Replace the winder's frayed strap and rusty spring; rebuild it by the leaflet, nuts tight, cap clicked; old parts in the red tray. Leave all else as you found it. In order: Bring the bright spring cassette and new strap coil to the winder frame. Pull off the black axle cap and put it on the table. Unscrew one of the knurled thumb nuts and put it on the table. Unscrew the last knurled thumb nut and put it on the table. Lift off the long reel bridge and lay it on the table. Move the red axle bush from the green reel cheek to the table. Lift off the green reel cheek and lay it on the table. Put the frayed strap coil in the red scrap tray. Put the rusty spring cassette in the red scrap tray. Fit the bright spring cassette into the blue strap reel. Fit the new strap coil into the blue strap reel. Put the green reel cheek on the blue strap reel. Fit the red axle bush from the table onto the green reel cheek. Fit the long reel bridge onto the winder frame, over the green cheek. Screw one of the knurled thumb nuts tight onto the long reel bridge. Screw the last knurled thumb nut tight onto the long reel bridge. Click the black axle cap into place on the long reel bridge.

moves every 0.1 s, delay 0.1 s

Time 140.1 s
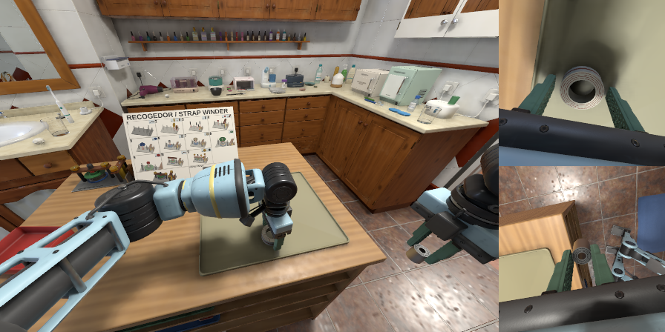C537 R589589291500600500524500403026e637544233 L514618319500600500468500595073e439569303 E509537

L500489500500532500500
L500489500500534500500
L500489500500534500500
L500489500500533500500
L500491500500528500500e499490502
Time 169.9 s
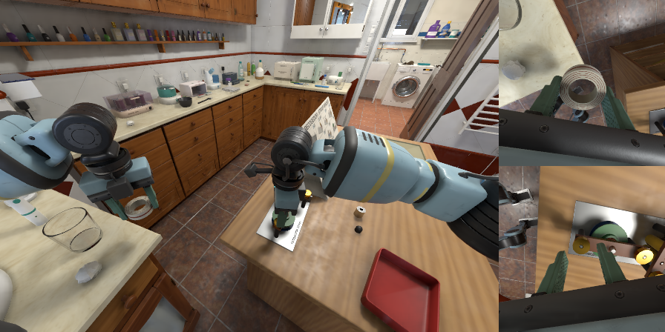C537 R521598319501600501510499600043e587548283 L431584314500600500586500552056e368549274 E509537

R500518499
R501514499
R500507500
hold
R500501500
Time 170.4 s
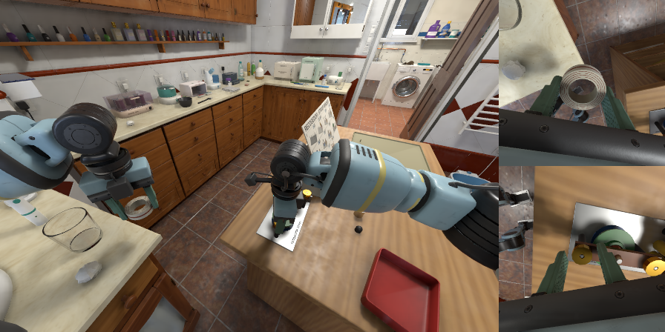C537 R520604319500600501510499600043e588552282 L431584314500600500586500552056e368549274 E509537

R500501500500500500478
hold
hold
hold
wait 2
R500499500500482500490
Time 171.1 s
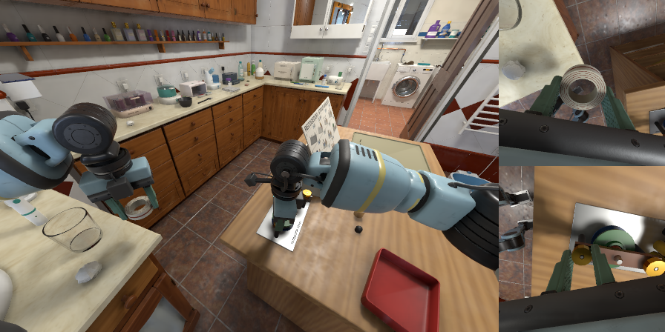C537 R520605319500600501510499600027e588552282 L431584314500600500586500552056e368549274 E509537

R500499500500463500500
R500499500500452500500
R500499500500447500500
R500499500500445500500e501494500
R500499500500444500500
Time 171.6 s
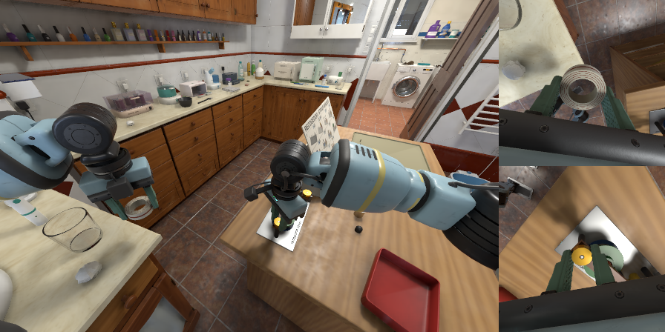C537 R520605319500600500445500584027e588552282 L431584314500600500586500552056e368549274 E509537

R500499500501444500500
R500499500501445500500
R500499500500445500500
R500499500500444500500
R500499500500444500500
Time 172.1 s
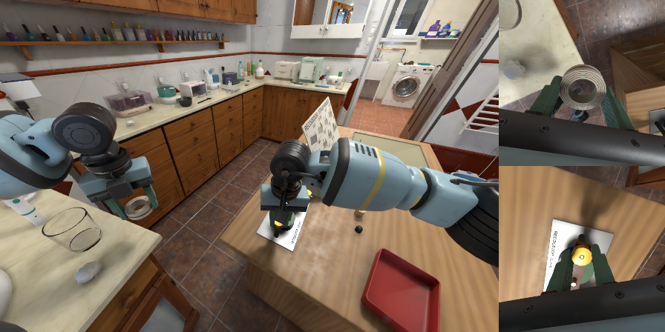C537 R521604319500600500400500493027e587550283 L431584314500600500586500552056e368549274 E509537

R500499500500444501500
R500499500500444501500
R500499500500445501500e500496500
R500499500500445501500
R500499500500444500500
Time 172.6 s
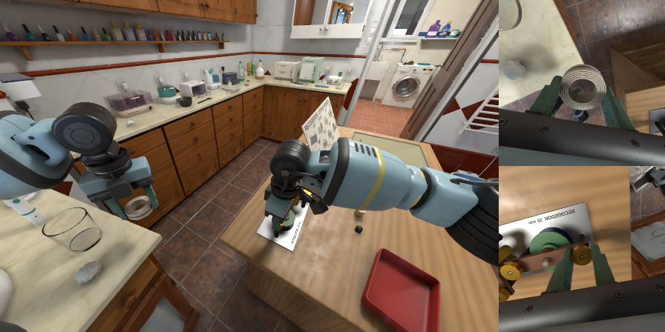C537 R521605319500600500458500409027e587550283 L431584314500600500586500552056e368549274 E509537

R500499500500444500500
R500499500500444500500
R500499500500445501500
R500499500500445501500
R500499500501444500500
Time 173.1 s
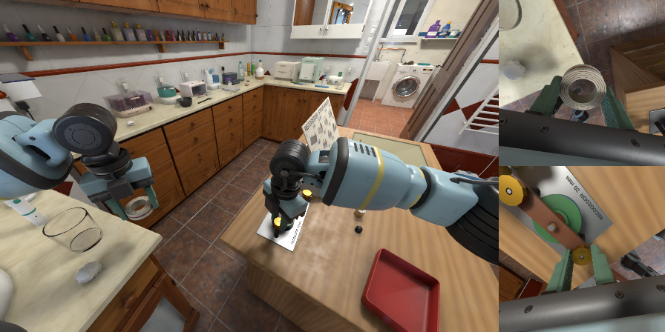C537 R521605319500600500559500419027e587550283 L431584314500600500586500552056e368549274 E509537

R500499500501444500500e501496500
R500499500500444501500
R500499500500445500500
R500499500500445500500
R500499500500444500500
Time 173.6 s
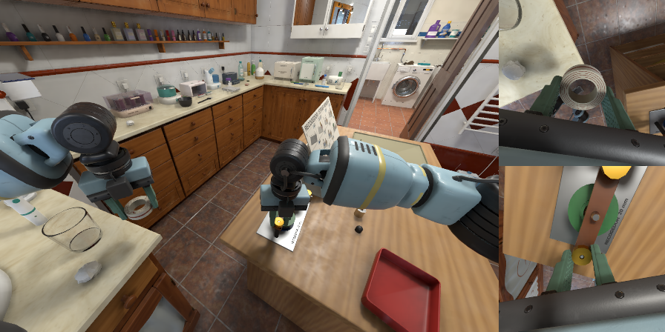C537 R521604319500600500599500512027e587549283 L431584314500600500586500552056e368548274 E509537

R500499500500446500500
R500500500500464500500
R500500500500486500500
hold
hold
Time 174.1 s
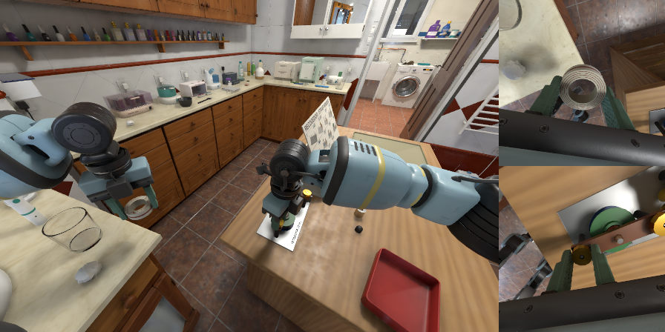C537 R520604319500600500564499577027e587549283 L431584314500600500586500552056e368549274 E509537

R500500500500519500510e500497500
R500500500500539500500
R500500500500550500500
R500500500500554500500
R500500500500555500500
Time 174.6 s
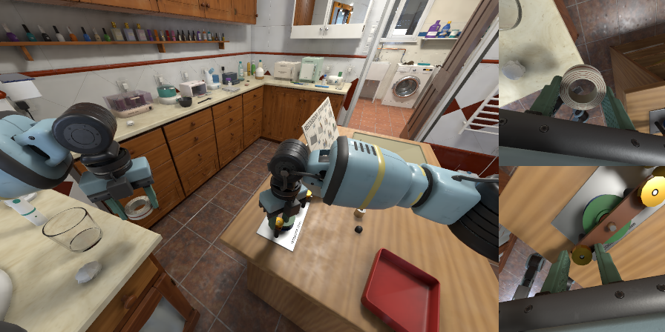C537 R520604319500600500593499537037e587548283 L431584314500600500586500552056e368549274 E509537

R500500500500555500500
R500500500500556500500
R500500500500556500500e502498499
R500500499500555500500
R500499499500556500500
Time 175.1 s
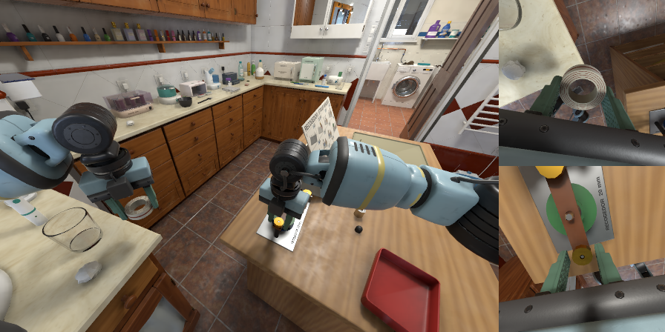C537 R520605319500600500578500437037e587549283 L431584314500600500586500552056e368549274 E509537

R500500500500556500500
R500500501500555500500
R500500500500555500500
R500500500500556500500
R500500500500556500500e500499500
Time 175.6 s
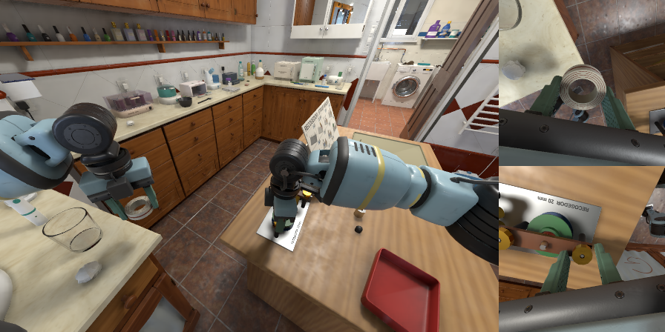C537 R521604319501600500483500401037e587550283 L431584314500600500586500552056e368549274 E509537

R500500500500556500500
R500500500500556500500
R500500500500555500500
R500500500500555500500
R500500500500556500500
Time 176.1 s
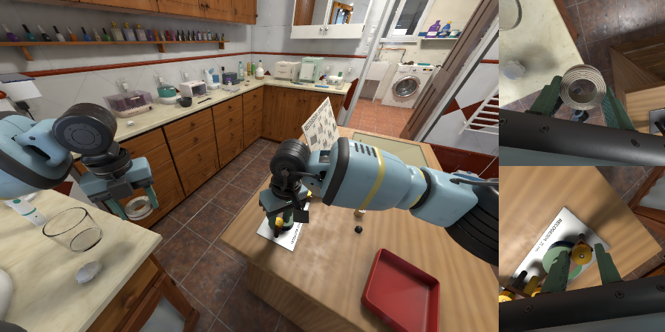C537 R521604319500600500405500468037e587550283 L431584314500600500586500552056e368549274 E509537

R500500500500556500500
R500500500500555500500e500499500
R500500500500555500500
R500500500500556500500
R500500500499551500484
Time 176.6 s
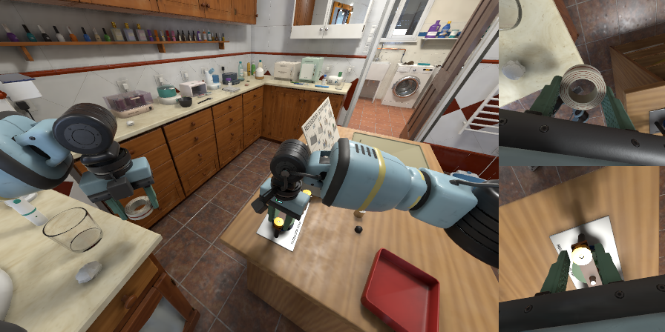C537 R521605319500600501426500567037e588551283 L431584314500600500586500552056e368549274 E509537

R500500500499517500500
R500500500500477500500
R500500500500454500500
R500500500500446500500
R500500500501445500500e501495500
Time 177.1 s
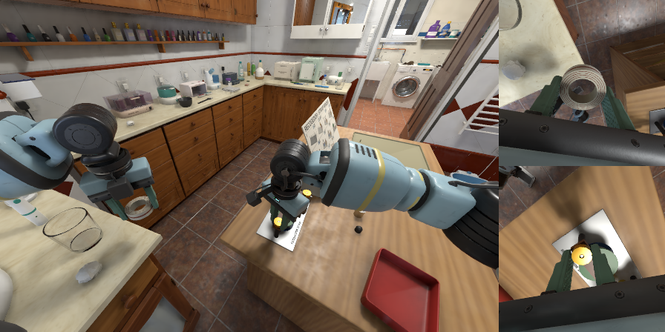C537 R521604319500600500429500571027e587552283 L431584314500600500586500552056e368549274 E509537

R500500500501444500490
R500500500500444500500
R500500500500444501500
R500500500500444501500
R500500500500444500500
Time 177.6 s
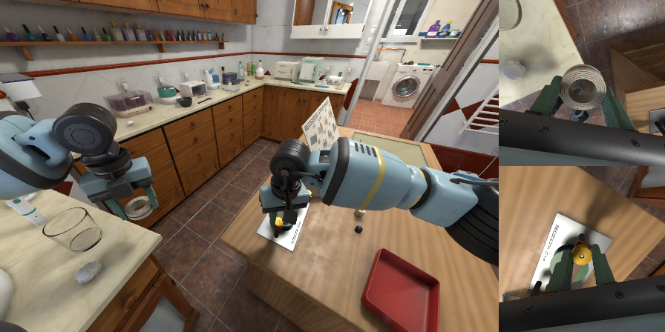C537 R521604319500600500404500473027e587550283 L431584314500600500586500552056e368549274 E509537

R500500500500445500500
R500500500500445501500
R500500500500444501500
R500500500500444500500e500496500
R500500500500444500500
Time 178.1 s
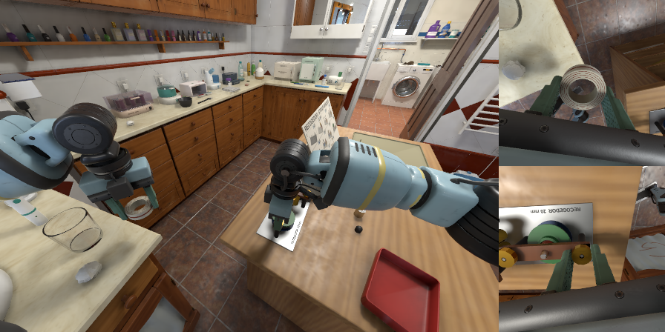C537 R521604319500600500478500403027e588550283 L431584314500600500586500552056e368549274 E509537

R500500500500444500500
R500500500500444500500
R500500500500445500500
R500500500500445500500
R500500500500444500500
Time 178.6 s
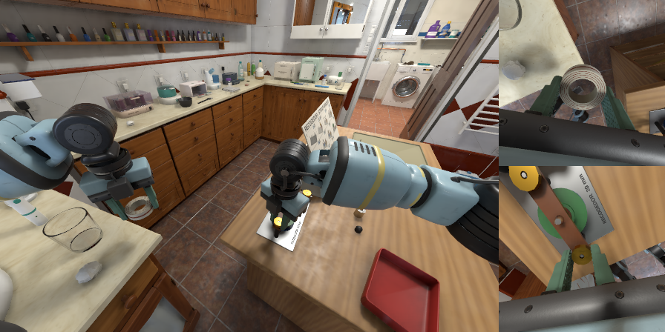C537 R521604319501600500581500441027e587549283 L431584314500600500586500552056e368549274 E509537

R500500500500444501500
R500500500500444501500e501496500
R500500500500444501500
R500500500501444500500
R500500500501446501500
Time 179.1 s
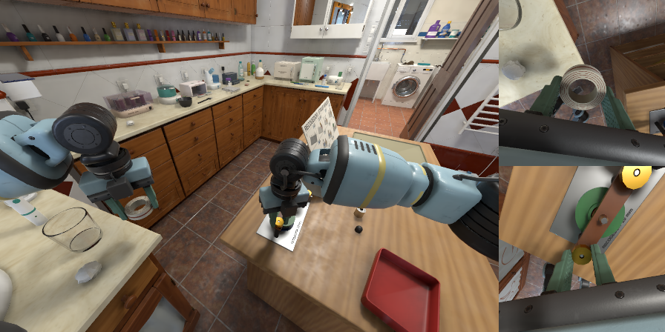C537 R521604319500600500594500533027e587548283 L431584314500600500586500552056e368549274 E509537

R500500500500464500500
R500500500500486500500
hold
hold
R500500500500519500510
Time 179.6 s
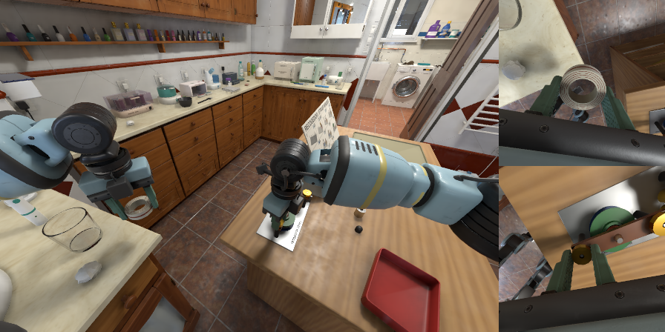C537 R521604319500600501564500577027e588548283 L431584314500600500586500552056e368549274 E509537

R500500500500540500509
R500500500500550500500
R500500500500554500500
R500500500499555500500e500498500
R500500500499555500500
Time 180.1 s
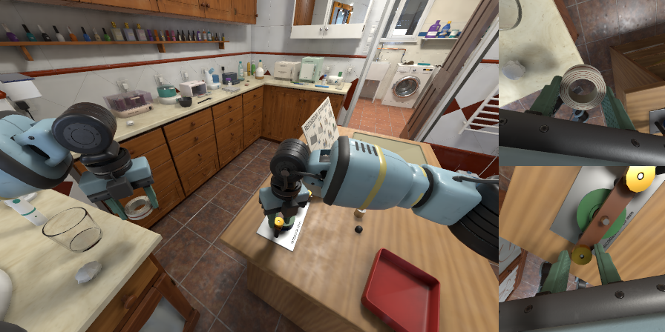C537 R521604319500600501598499517036e588549283 L431584314500600500586500552056e368549274 E509537

R500500500500556500500
R500500500500556500500
R500500500500556500500
R500500500500556500500
R500500500500555500500
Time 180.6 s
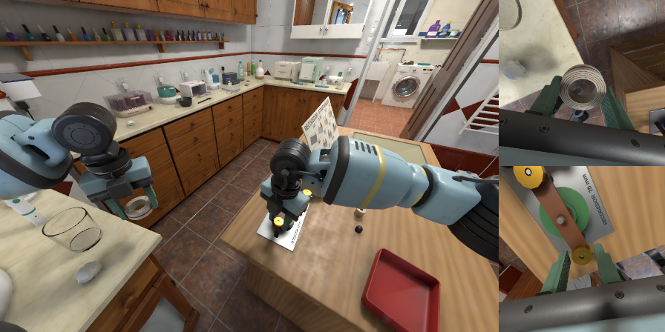C537 R521604319500600500563500422036e587549283 L431584314500600500586500552056e368549274 E509537

R500500500500555500500
R500500500500556500500
R500500500500556500500e500498500
R500500500500556500500
R500500500500556500500
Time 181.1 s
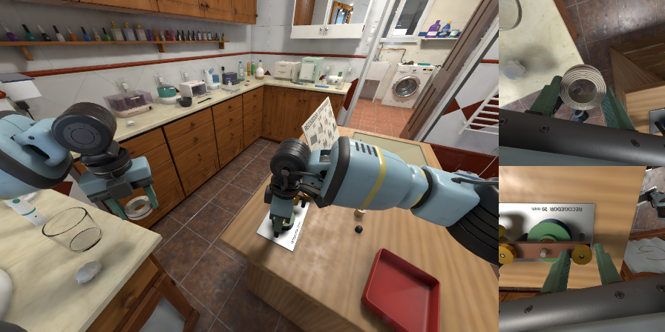C537 R521604319500600500462500407036e588549283 L431584314500600500586500552056e368549274 E509537

R500500500499556500500
R500500500499555500500
R500501500500555500500
R500500500500556500500
R500500500500556500500e500498500
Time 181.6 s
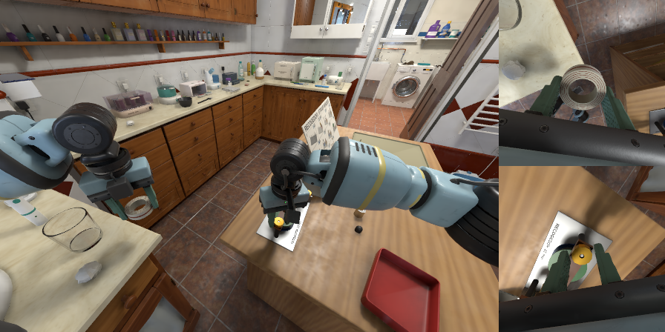C537 R521604319500600500400500499036e588551282 L431584314500600500586500552056e368549274 E509537

R500500500500555500500
R500500500500555500500
R500500500499556500500
R500500500499551500485
R500500500500517499500
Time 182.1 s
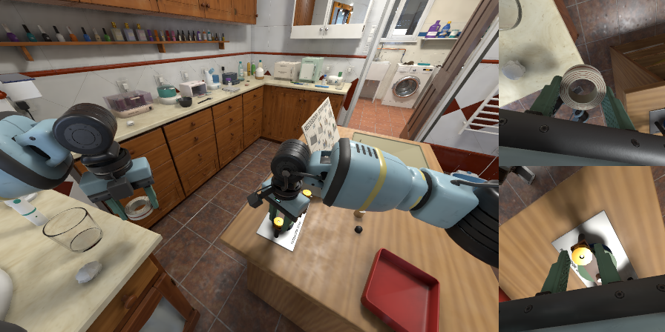C537 R521604319499600500442499581036e588551282 L431584314500600500586500552056e368549274 E509537

R500500500500477500500
R500500500500454500500
R500500500500447500500
R500499500501445500500
R500499500501444500500
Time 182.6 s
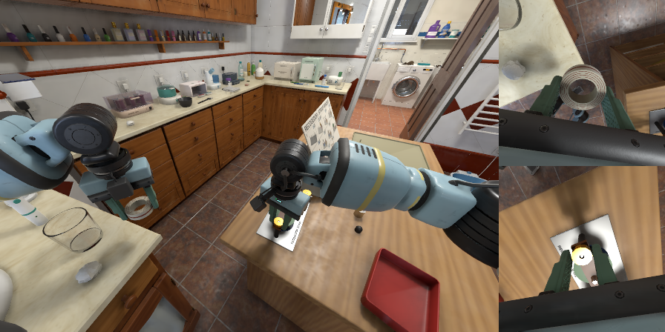C537 R521604319500600500411500546027e588551283 L431584314500600500586500552056e368549274 E509537

R500499500500444500500e501495500
R500499500500444500500
R500499500500444500490
R500499500500445500500
R500499500500445501500
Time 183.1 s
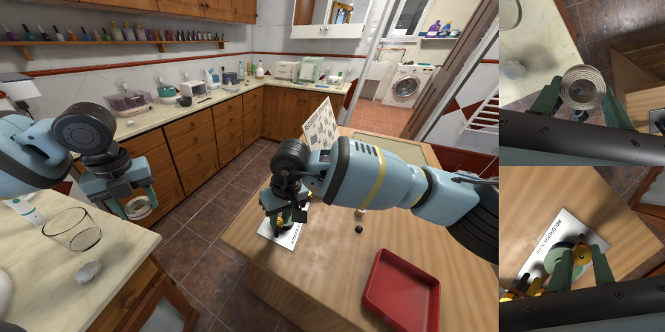C537 R521604319500600500412500453027e587550283 L431584314500600500586500552056e368548274 E509537

R500499500500444501500
R500499500500444500500
R500499500500444500500e500496500
R500499500500444500500
R500499500500444501500
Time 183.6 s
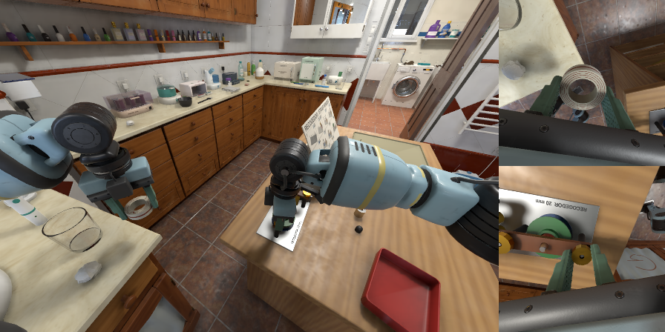C537 R521604319500600500499500400027e587549283 L431584314500600500586500552056e368549274 E509537

R500499500500444501500
R500499500501445500500
R500500500501445500500
R500500500500444500500
R500500500500444500500e500496500
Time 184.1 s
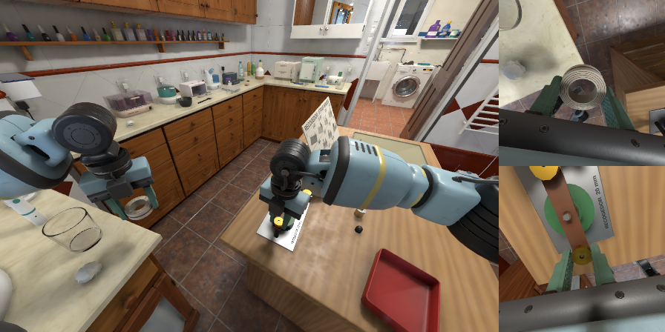C537 R521604319500600500587500450027e588549283 L431584314500600500586500552056e368549274 E509537

R500500500500444500500
R500500500500444500500
R500500500500444500500
R500500500500446500500
R500500500500464500500
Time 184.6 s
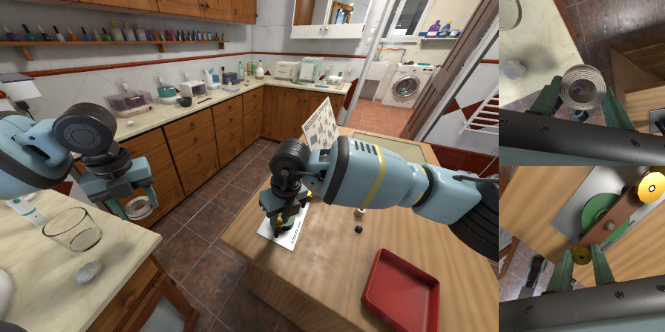C537 R521604319500600500585500553027e587548283 L431584314500600500586500552056e368549274 E509537

R500500500500486500500
hold
hold
R500500500500519500510
R500500500500539500500
